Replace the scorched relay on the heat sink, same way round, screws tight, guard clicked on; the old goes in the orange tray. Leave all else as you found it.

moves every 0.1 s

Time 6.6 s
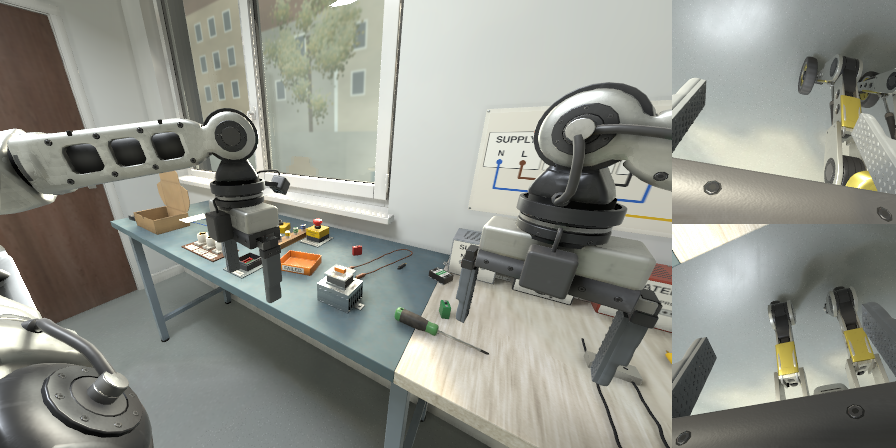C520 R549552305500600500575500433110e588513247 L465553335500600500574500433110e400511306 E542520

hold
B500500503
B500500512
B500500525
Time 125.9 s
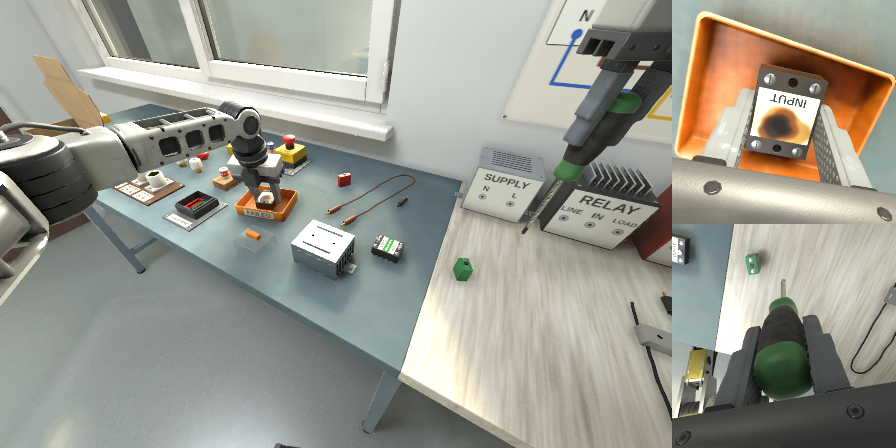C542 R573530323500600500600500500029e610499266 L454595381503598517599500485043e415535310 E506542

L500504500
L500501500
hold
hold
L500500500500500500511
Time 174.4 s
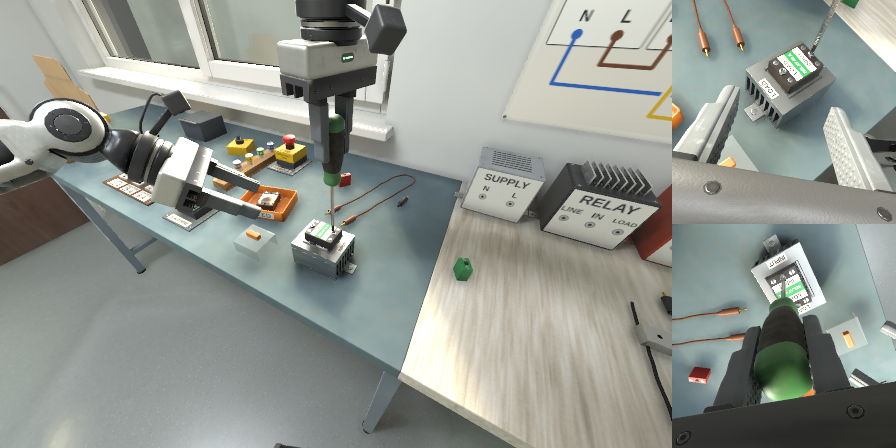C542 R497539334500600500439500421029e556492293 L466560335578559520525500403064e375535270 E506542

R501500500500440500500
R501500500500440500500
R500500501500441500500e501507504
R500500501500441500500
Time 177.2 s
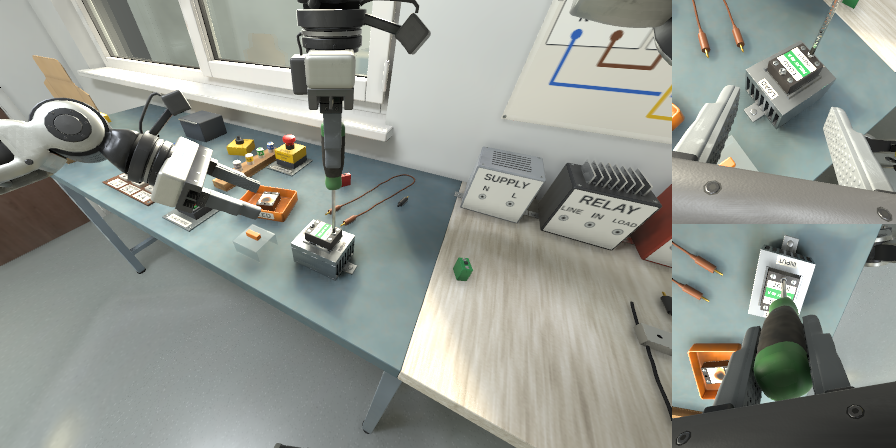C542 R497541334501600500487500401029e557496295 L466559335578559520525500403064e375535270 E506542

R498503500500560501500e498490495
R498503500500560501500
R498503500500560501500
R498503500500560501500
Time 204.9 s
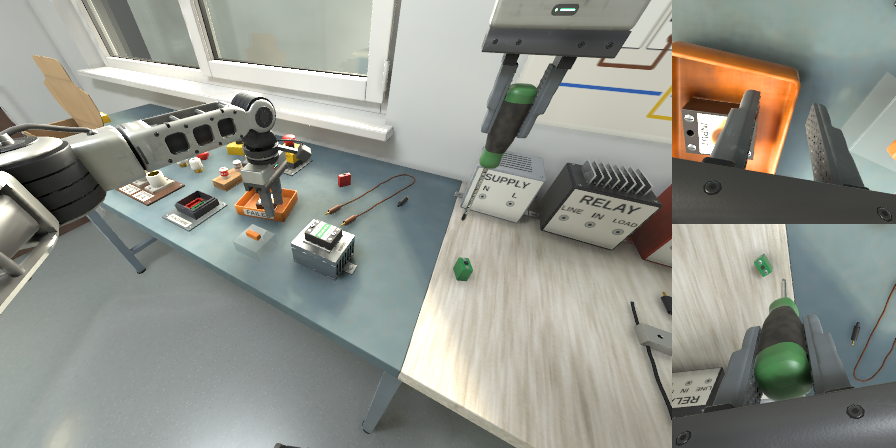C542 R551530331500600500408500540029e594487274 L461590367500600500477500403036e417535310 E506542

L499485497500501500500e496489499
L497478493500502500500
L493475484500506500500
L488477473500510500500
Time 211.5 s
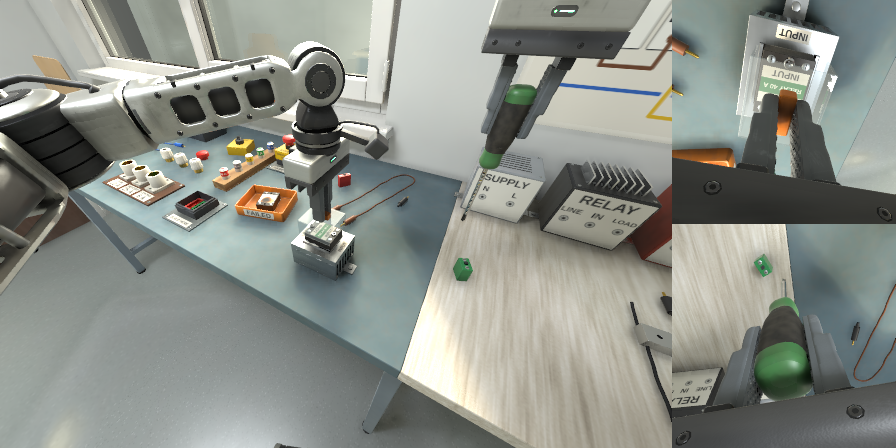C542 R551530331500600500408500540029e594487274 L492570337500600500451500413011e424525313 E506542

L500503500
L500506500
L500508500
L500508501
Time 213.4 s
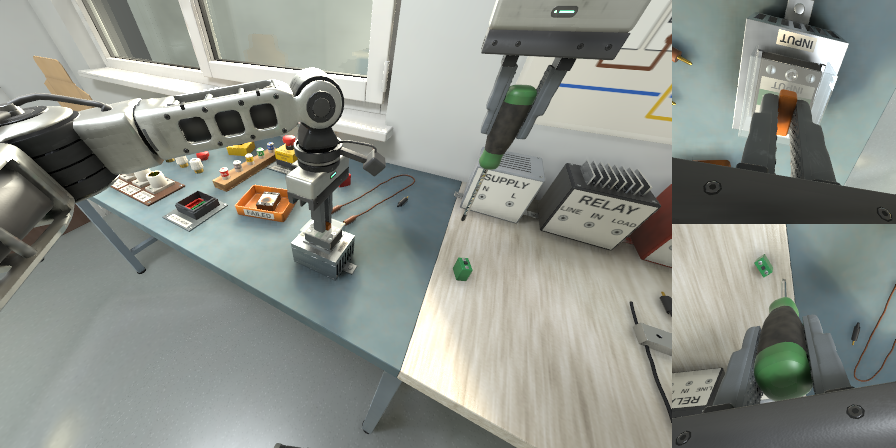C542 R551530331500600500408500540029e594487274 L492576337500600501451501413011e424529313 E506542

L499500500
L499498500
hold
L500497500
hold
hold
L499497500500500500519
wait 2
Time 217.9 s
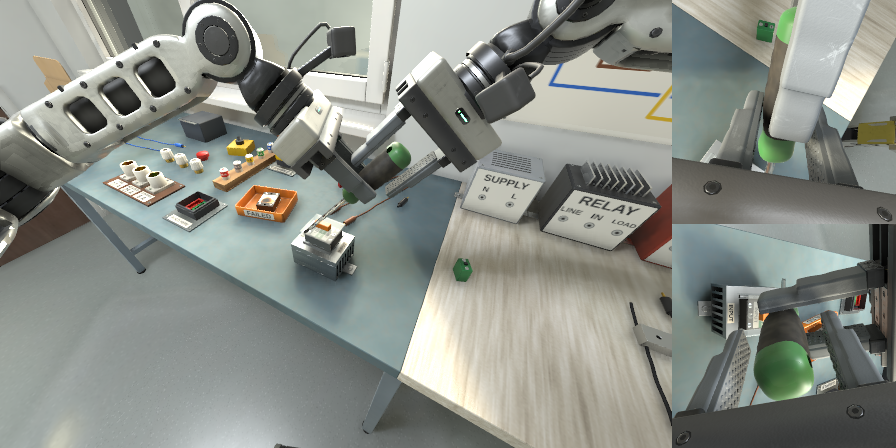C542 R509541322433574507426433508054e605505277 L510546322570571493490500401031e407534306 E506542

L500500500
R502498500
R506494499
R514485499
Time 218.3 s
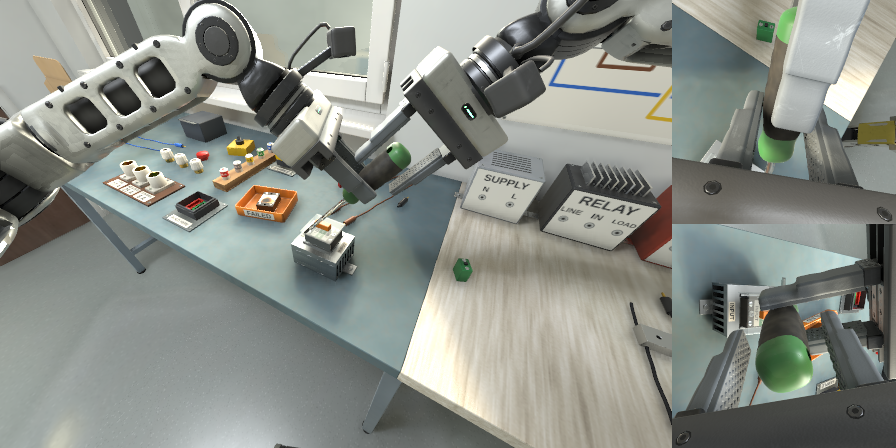C542 R511539322433574506426433508054e605505276 L510546322570571493490500401031e407534306 E506542

R522477498
R530477499500500498500 L502501499498497501500
R538485500500500494500 L504504499494493503500
R546497504499500490500 L509508498486485507500
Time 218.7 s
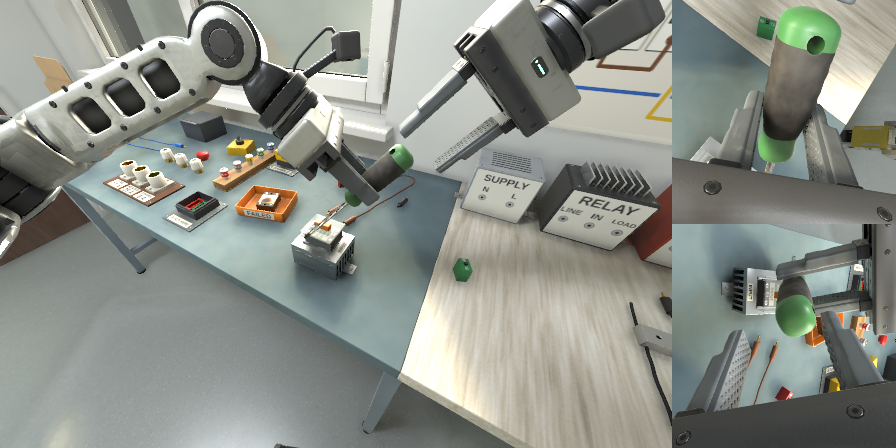C542 R525531322438578507423437508054e610504270 L511547322568573493497493400031e408533306 E506542

R553510508498500486500 L515512496478474512500
R557518510498500484500 L519515495474466515500
R558520510498500483500 L520517494474462517500
R558520509498500482500e503499494 L520517494475459517500e533478509
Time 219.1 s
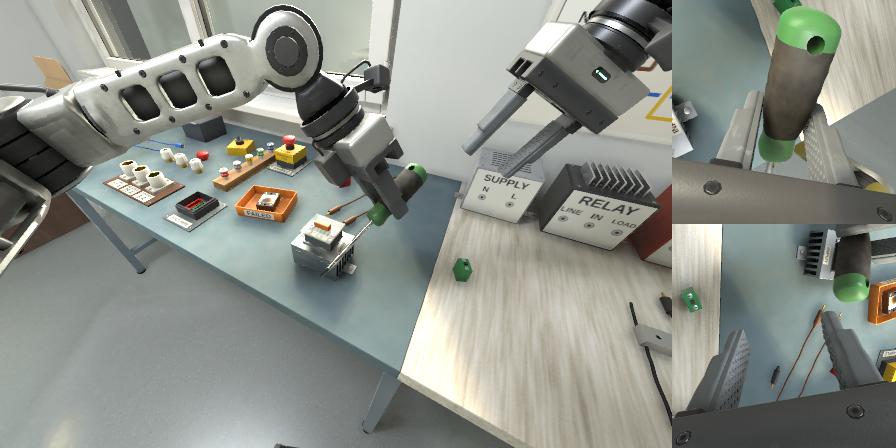C542 R550539326457590504410457509054e613505267 L519554320553584495549464421031e419527311 E506542

R558519510498500482500e502498495 L520517494476457516500e534478507
R558519510498500483500e502500497 L520517494478456515500e536481505
R558519510498500483500 L520517494481455516500
R557518510499500483500 L519517494484454516500
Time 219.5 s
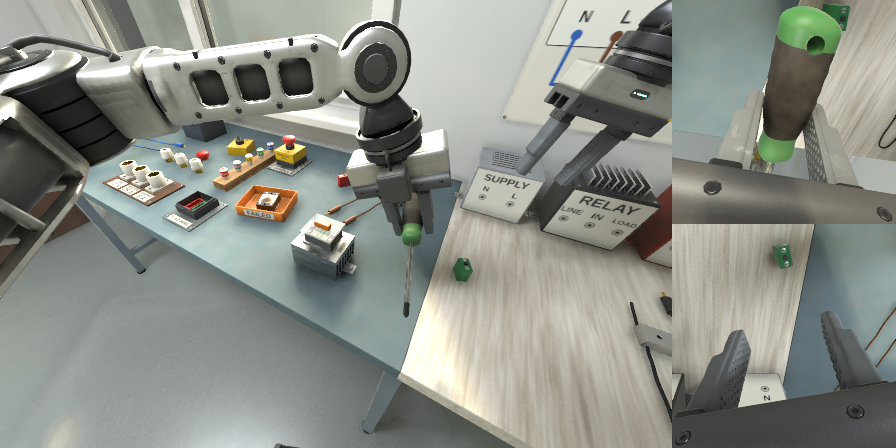C542 R575546331481598502402481510054e614505265 L528561317535594497592465481031e435518314 E506542

R556517509499500483500 L520516493486453515500
R547515508498500485500 L520516493488452514500e543487496
R532511506499500490500 L520516494490452514500e544487493
R517506503500500494500 L519516495493452514500
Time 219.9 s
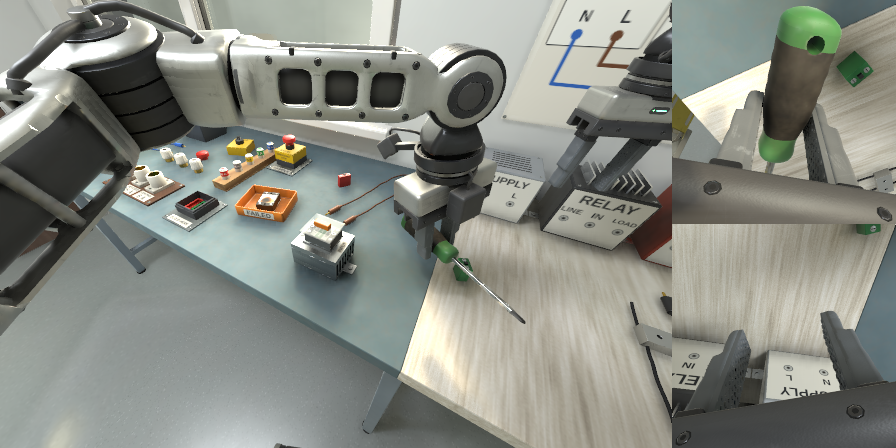C542 R592552334499600500401499510054e614507265 L536568315515599499585488551031e453512312 E506542

R507502501 L518517494496453513500
L515520494498461511500
L510525497500473507500
L506532499500485504500
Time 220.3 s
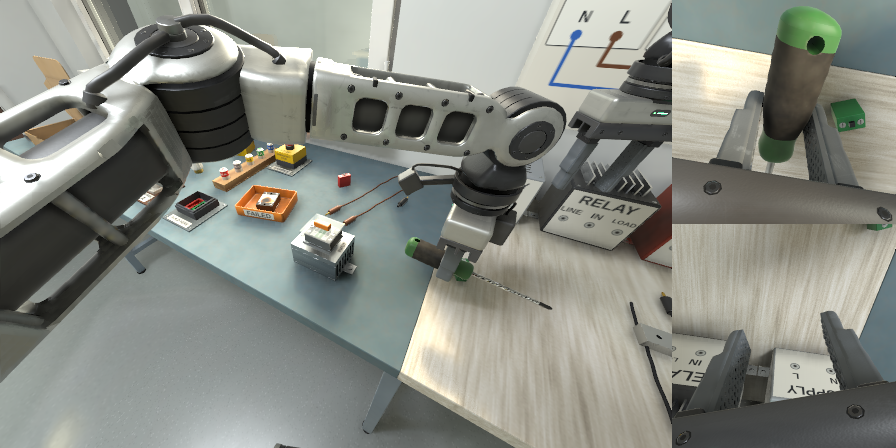C542 R593552334500600500401500511054e614507266 L542578313500600500551499586031e469513309 E506542

L502536499500494501500
L501537500e505515501
L500536500
L500530500
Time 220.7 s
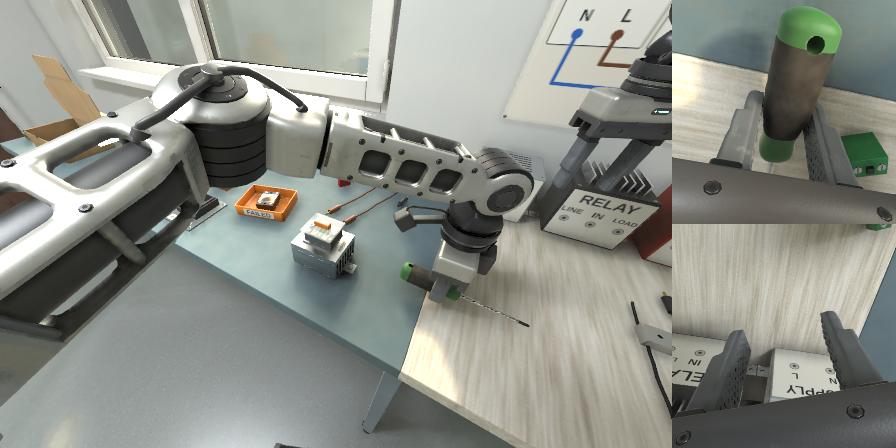C542 R593552334500600500401500511054e614506266 L542594313500600500549500587031e472520309 E506542

L500520500
L499511500
L500504499
hold
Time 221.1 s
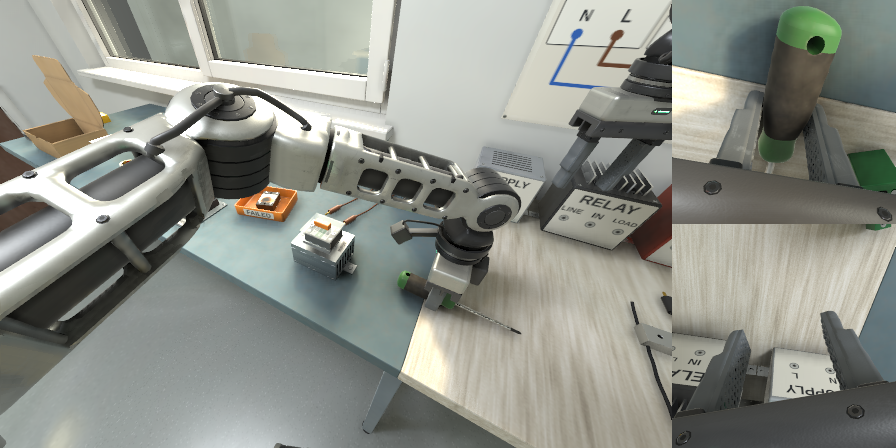C542 R593552334500600500401500511054e614506266 L542598313500600500549500587031e472524309 E506542

hold
hold
L500499500500500500523
hold
hold
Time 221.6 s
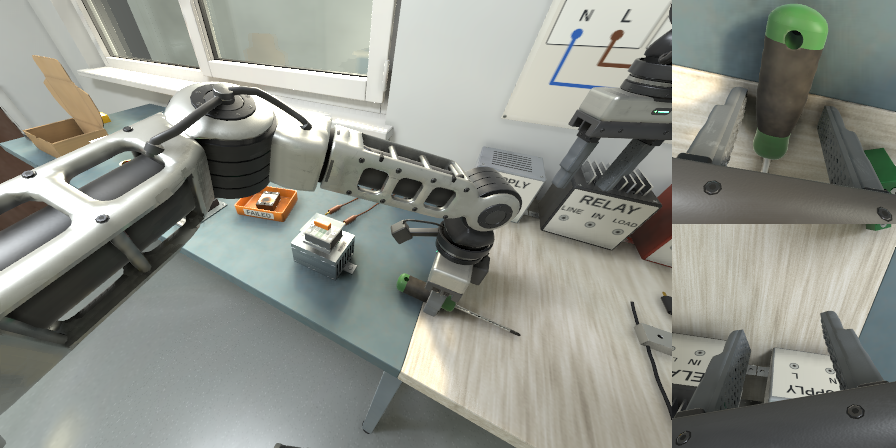C542 R593552334500600500401500511054e614506266 L542598313500600500549500587054e473524309 E506542

hold
hold
L500495500
L500487500
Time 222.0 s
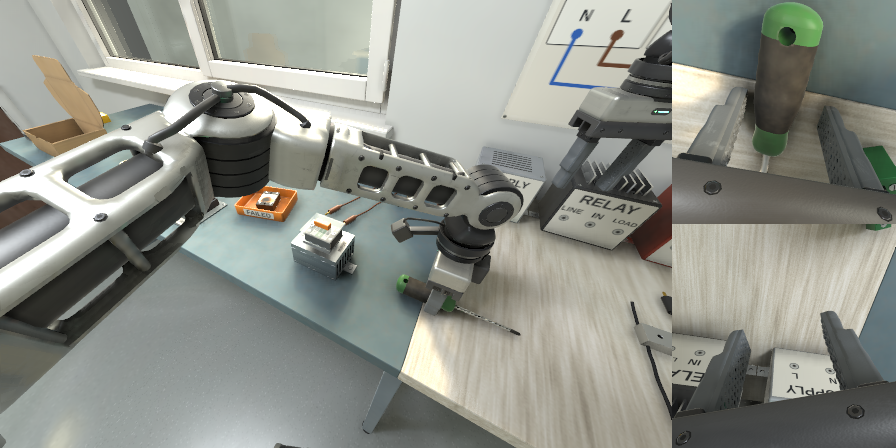C542 R593552334500600500401500511054e614506266 L542596313500600500549500587054e472523309 E506542

L498475500
L494466500
L485461501
L474460501e472474504
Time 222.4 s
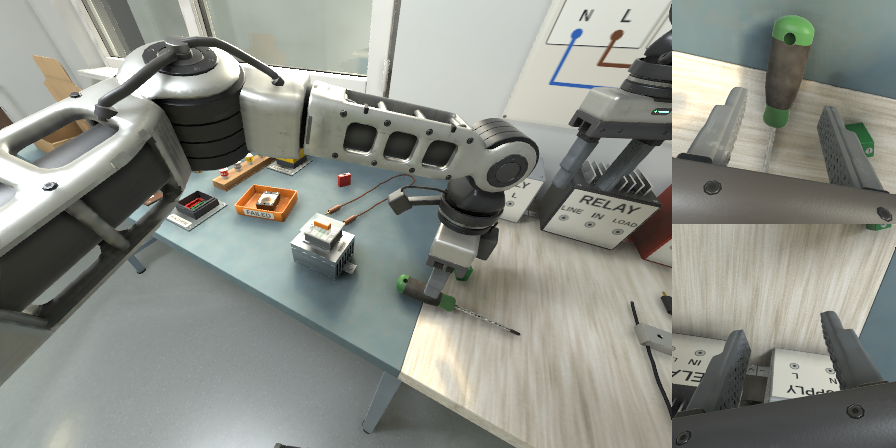C542 R593552334500600500401500511054e614506266 L538582313500600500549500587054e468516310 E506542

L464461500e463473504
L461465500e461476502
L469474500
L480484500
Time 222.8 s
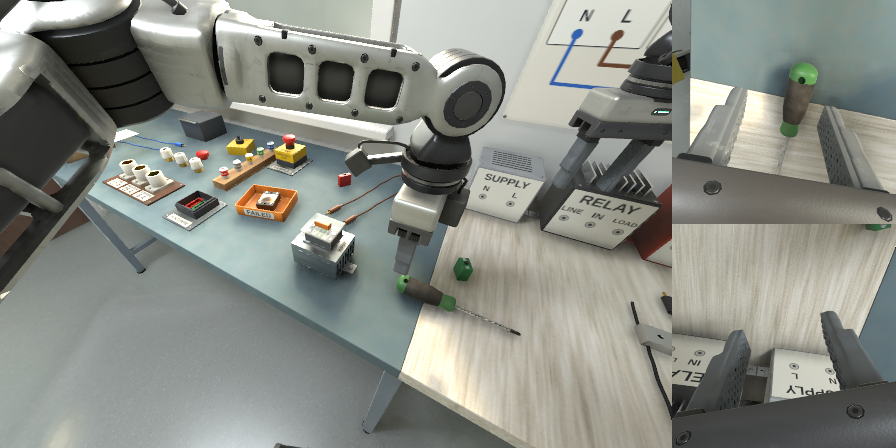C542 R593552334500600500401500511054e614506266 L524568313501600501549499587054e453506311 E506542

L491493500
L497498500
hold
hold
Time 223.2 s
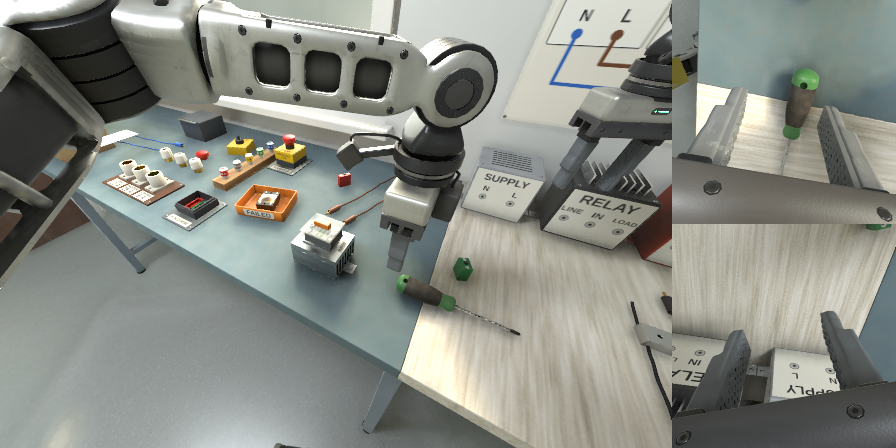C542 R593552334500600500401500511054e614506266 L522567313500600500549500587054e450505310 E506542

hold
hold
hold
hold
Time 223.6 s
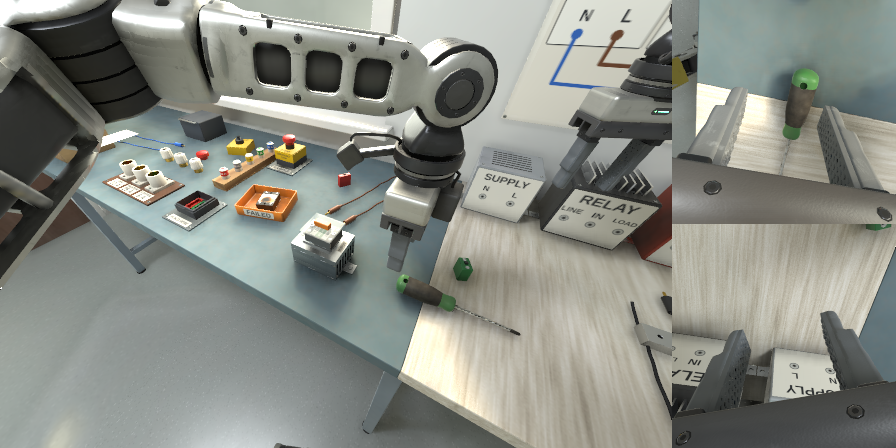C542 R593552334500600500401500511054e614506266 L522567313500600500549500587054e450505311 E506542

done
